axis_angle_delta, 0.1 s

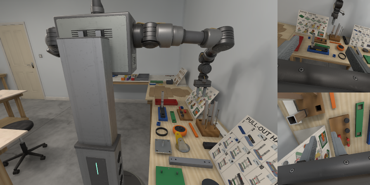R 340 -645 1007, 0 0 -100, -1 100 0, 35. L 469 73 1188, 0 -99 -15, -100 0 0, 110. Base. Camera -625 -291 1353, 94 13 -33, 13 -99 -2

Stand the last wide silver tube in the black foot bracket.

right position: -2.9 -4.4 -0.1; rotation: -0.43 0.02 -0.90 0.2
left position: 0.0 0.0 0.0
base: 0.0 0.0 0.0
